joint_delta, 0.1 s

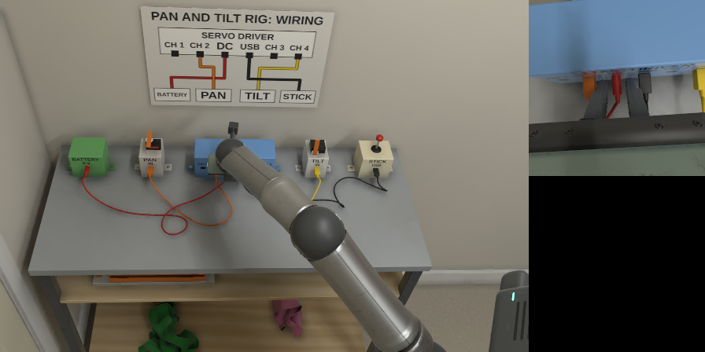R joints -12 43 -36 79 6 37 35, 711 -195 50, 35 -41 -84, -76 -65 0, 23. Torso joints 342. Camera 88 599 1154, 36 -57 -74, -80 -60 7

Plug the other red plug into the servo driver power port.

R501500500497500503500503
